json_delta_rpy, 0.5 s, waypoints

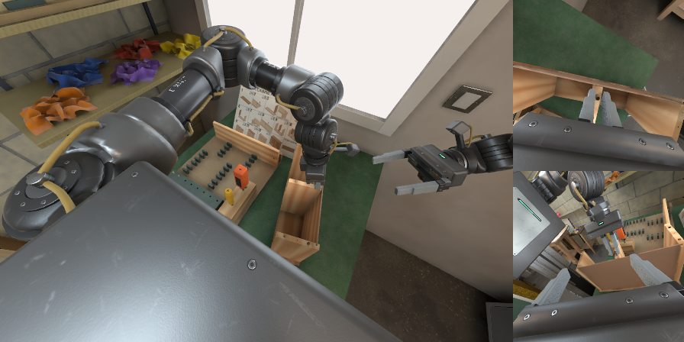R 502 -105 396, -54 77 -34, 84 47 -27, 110. L 451 32 290, 9 -30 -95, -96 -29 0, 13. Base. Head 34 55. Camera 110 40 762, 47 32 -82, 56 -83 0

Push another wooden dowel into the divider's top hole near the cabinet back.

{"right": {"position": {"x": -0.2, "y": -0.1, "z": 0.0}}, "left": {"position": {"x": -0.2, "y": -0.4, "z": 9.2}, "rotation": {"roll": 0.0, "pitch": 0.1, "yaw": 0.0}}, "base": {"forward": 0.1, "left": 0.0, "turn_left": 0.0}}
